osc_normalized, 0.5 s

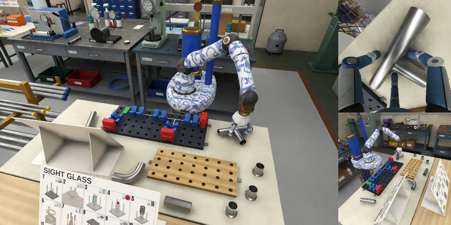R 357 361 26, -15 -7 -99, 90 41 -17, 70, tips 0 -43 147, 37 21 147, -37 21 146. Base. Camera 1297 224 818, -77 -21 -60, -25 97 -1

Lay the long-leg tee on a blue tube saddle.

[-0.004, 0.001, -0.029, 0.000, 0.000, 0.000, 0.22, 0.000, 0.067, 0.000, -0.055, -0.034, 0.000, 0.058, -0.032, 0.000, 0.000, 0.000, 0.000]
